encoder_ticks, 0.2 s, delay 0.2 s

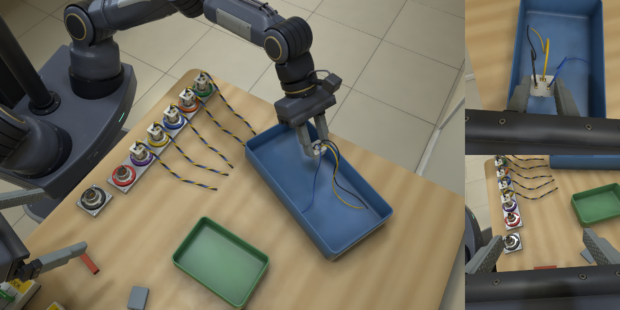R joints 19 4 -16 77 32 97 80, 405 -356 204, 29 69 -66, 91 -41 -2, 110. L joints -6 63 46 34 -53 65 -8, 741 1 93, 49 -34 -80, -58 -82 0, 31. Torso joints 285. Camera 731 -457 741, -19 49 -85, 93 36 0
2265,2098,1862,2926,2416,3156,2963,110,1975,2766,2569,2433,1449,2787,1957,31,285

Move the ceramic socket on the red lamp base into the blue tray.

2265,2099,1862,2925,2416,3156,2963,110,1981,2768,2567,2446,1449,2774,1962,0,285
